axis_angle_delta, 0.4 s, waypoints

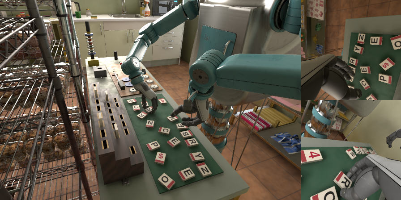R 363 -79 19, -1 1 -100, -46 89 1, 29, tips 15 23 125, 21 67 125, 4 66 126. L 345 175 149, 38 -60 -70, 76 -22 61, 35, tips 15 -22 125, 21 -72 126, 4 -71 125. Base. Camera 597 563 501, -30 -79 -53, -94 33 3

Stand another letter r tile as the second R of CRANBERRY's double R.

right position: -0.1 0.0 1.6; rotation: 0.73 0.68 0.11 0.4; gripper: 1.4; thumb: 0.0 0.6 -0.1; index: 0.0 -0.2 -0.1; middle: 0.0 -0.2 -0.1
left position: 0.0 0.0 0.0; rotation: -0.87 -0.07 0.48 0.2; gripper: 3.5; thumb: 0.0 0.1 0.0; index: 0.0 0.0 0.0; middle: 0.0 0.1 0.0
base: 0.0 0.0 0.0
